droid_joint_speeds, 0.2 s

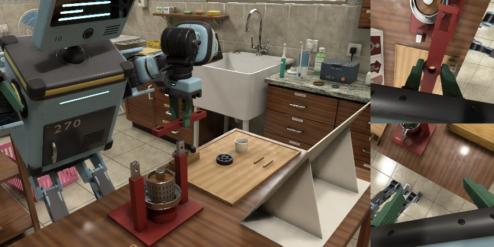R joints 149 73 -69 124 -59 98 -163, 372 -283 323, 30 30 -91, 70 -71 -1, 110. L joints 142 24 -88 85 109 -102 -22, 524 101 241, -1 0 -100, -100 -7 1, 32. Torso joints 352. Base. Camera 1143 -432 577, -69 61 -39, 67 74 -2

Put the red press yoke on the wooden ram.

[0.00, 0.00, 0.00, 0.00, 0.00, 0.00, 0.00, 0.00, -0.04, -0.73, -0.03, -0.82, -0.08, 0.03, -0.11, 0.99, -0.001, 0.000, 0.000, 0.00]
